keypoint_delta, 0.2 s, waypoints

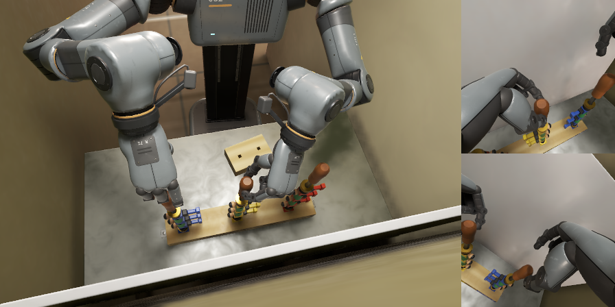R -92 492 158, -2 100 -1, 25 0 -97, 36, tips 17 10 124, 27 82 126, 6 44 75, -13 40 66. L 63 566 180, -53 85 3, -12 -10 99, 11, tips 13 -27 123, 25 -63 125, 6 -45 64, -14 -43 57. Camera 949, 4 91 41, 100 -4 0

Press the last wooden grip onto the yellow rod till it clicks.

R500500500499501504501501495t500500500i500500500m500500499r500500500 L500509500503501489500499510t510463484i497536481m500499500r500500499
